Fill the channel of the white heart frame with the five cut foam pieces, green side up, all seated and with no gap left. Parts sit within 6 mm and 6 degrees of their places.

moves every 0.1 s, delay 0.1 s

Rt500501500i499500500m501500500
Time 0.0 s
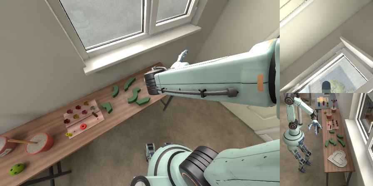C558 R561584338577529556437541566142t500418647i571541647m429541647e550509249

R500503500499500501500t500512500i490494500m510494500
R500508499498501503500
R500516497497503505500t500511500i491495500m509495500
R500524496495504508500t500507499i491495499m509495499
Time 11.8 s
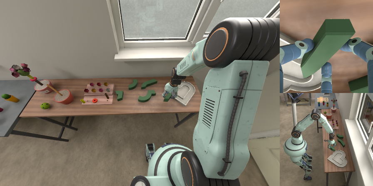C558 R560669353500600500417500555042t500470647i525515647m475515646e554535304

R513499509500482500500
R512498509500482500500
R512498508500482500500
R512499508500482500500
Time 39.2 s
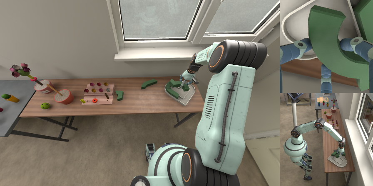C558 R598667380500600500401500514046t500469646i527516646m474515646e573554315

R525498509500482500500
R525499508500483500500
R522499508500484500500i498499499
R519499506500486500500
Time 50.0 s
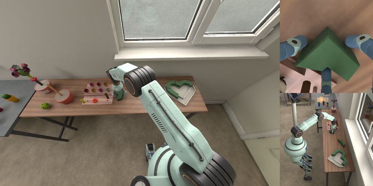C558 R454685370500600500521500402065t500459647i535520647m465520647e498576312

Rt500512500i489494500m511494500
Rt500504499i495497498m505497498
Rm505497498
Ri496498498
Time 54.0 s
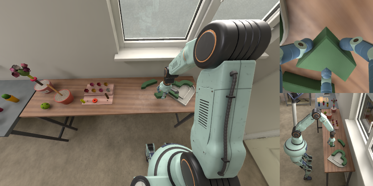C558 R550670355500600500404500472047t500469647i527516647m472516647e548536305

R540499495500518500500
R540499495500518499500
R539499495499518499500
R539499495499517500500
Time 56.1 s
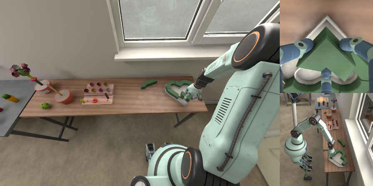C558 R599670347500600500411500546046t500469646i527515646m473516647e574538302

R500509500
R499512499
R499514500
R500514500
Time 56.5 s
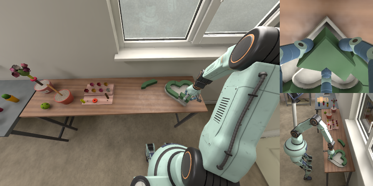C558 R599675347500600500411500546045t500469646i526515646m473516647e575541305

R500513500
R500511500
R500511500
R500510500
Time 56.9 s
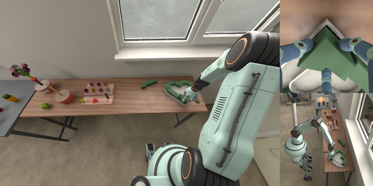C558 R599679347500600500411500546045t500469646i526515646m473516647e576544307

R500509500
R500507500
R500505500t500503499i498499499m504496498
hold
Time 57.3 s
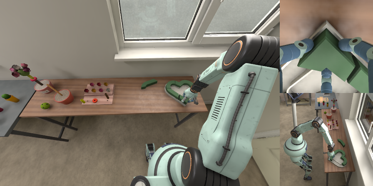C558 R599683347499600500411500546045t500470646i526515646m473516647e577546308

R501502500
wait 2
Rt500502500i498500500m502497500
R500500500t500501500i499500500m501499500
Rt500499500i501501500m499501500
R500499500t500496500i503502500m497502500
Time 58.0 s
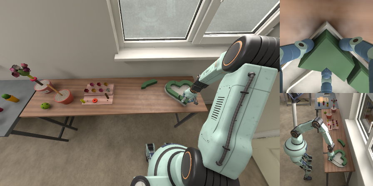C558 R599683347500600500411500546046t500470646i527515646m473516646e577546309

R500497501t500494500i505503500m495502500
R499494501t500483500i514508500m484508500
R494488503501501501500t500482500i516509500m484509500
R488482506501502501500
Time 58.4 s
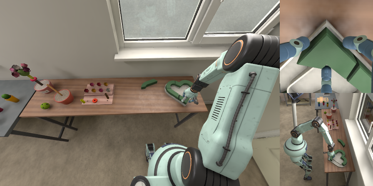C558 R598681348499600501411499546072t500455646i538521646m461522647e576544307

R479478510502504500500t500493500m494504500
R470477514504506501500i503502500
R463478519505507501500
R458481521505508502500
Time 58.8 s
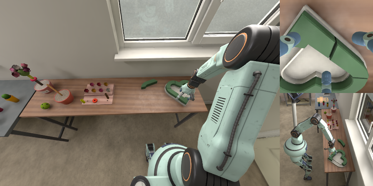C558 R588672353499600505415496552086t500449646i544525646m456526647e570539305

R455486522505508502500
R454490522505508502500
R454494523505508503500
R454497523506509503500
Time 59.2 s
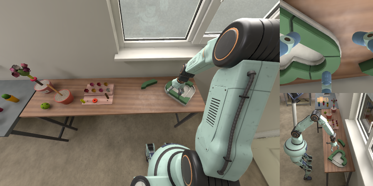C558 R568666363497599513422490562087t500449646i545526646m456526647e560536303

R453500523506509503500
R453501523506508503500
R453503523506508504500
R453505523506509504500
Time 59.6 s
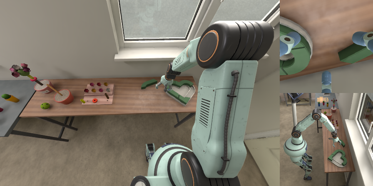C558 R548666374496597522431481570087t500449646i545526646m456526647e551537306

R453505524506509504500
R454503523505508504500
R459501520505507504500
R465501517505506503500
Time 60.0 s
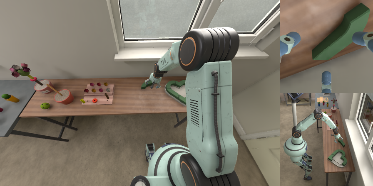C558 R525668386493595531443471577087t500449646i545526646m456526647e539543310

R475500513503504502500
R484500508502503502500
hold
R499500501
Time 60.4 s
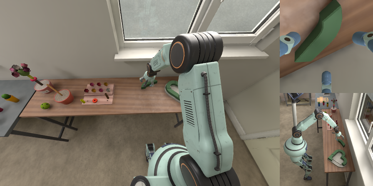C558 R518668390493594535448467579087t500449646i545526646m456526647e535545311

R500500500
hold
Rt500505500i495498500m504497500
R500503502497500499500
R500506505494500499500t500505500i495497500m504497500
R498510510491500498500t500505500i496497500m504498500
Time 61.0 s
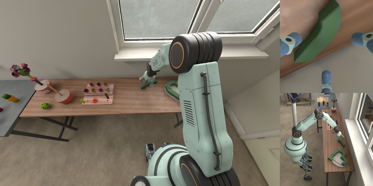C558 R517668391493595532447469579079t500453646i541524646m458524647e535548313

R498513514487501497500t500505500i496497500m504498500
R498517515485501496500t500503500i496498500m504498500
R498518515485500496500t500502500i498499500
R498519512487500497500t500503500i496498500m505497500
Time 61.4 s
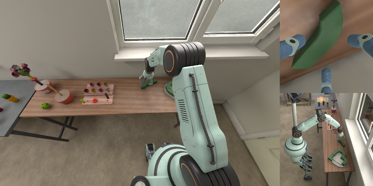C558 R517674395497599516447485584071t500457646i537522646m462522647e533558319

R499519508491500498500t500501500i500500501m501500500
R499518504495500499500i501500500
R499515501t500499500i501501500
R500511500499500500500
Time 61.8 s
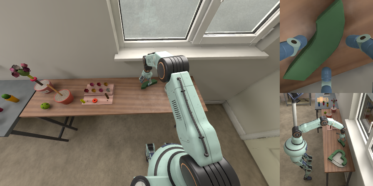C558 R516682399500600500447500585067t500459646i536521647m464521647e532574326

R500507500
hold
hold
hold
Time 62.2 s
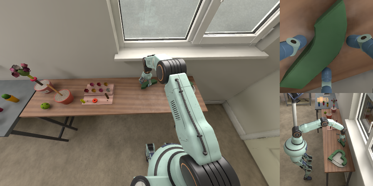C558 R516685399500600499447500585068t500458646i536521647m464521647e531577327

Rt500511500i490494500m510494500
hold
Rt500512500i490494500m510494500
Rt500502500i496498499m504497499
Rt500504499i494496498m506496498
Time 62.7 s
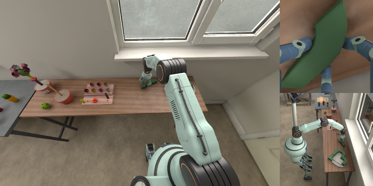C558 R516685399500600500447500585050t500467647i529517647m472517647e532577327

Rt500504498
R500498500t500507498i493495498m507496498
R500494500
R503489500500502500500
